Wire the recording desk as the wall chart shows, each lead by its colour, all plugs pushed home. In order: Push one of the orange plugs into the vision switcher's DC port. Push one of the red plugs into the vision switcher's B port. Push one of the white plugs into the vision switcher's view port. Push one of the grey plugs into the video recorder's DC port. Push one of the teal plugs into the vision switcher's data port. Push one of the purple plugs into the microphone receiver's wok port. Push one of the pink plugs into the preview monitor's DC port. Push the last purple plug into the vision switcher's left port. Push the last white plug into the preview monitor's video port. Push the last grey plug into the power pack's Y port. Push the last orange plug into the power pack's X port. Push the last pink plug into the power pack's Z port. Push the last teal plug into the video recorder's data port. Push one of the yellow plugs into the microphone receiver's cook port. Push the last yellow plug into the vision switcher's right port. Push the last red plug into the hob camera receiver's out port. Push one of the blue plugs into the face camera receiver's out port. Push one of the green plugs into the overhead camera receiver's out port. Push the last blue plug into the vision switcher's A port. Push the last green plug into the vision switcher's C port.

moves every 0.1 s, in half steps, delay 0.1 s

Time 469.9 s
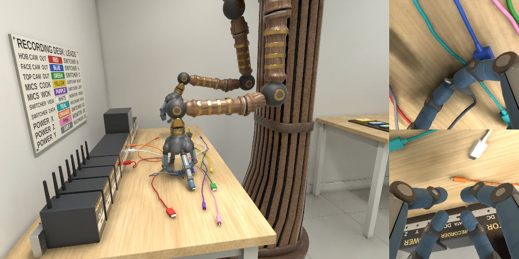C514 R453578621458590494430463439034t500473679i526500679m500526679r474500679e586523637 L482609478502600500594499535008t500513660i634500666m500485664r357500660e583528494

Li492500505
hold
L504504499i492500505
L504496499
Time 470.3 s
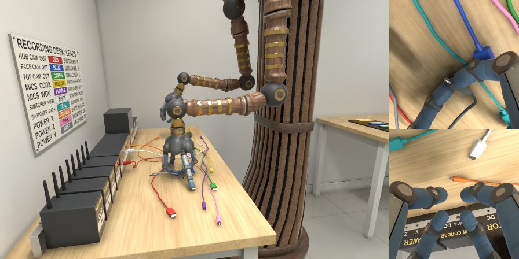C514 R453578621458590494430463439034t500473679i526500679m500526679r474500679e586523637 L482609478501600500594499535008t500513661i632500668m500485664r358500660e583528494

L504490499t500498499i492500505r508500506
L504482499t500497498i492500505m500506496r508500506
L504474499i492500504r508500505
L502468498i492500504r508500505
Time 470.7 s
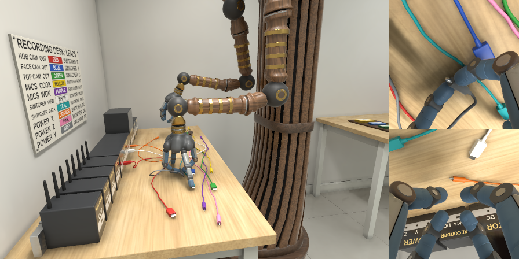C514 R453578621458590494430463439034t500473679i526500679m500526679r474500679e586523637 L482605478500600500594500535008t500514662i622500674m500486663r367500667e585528494

L502468500i494500503r508500505
L502468500
L500480500m500505497r506500504
Lt500496497r506500504
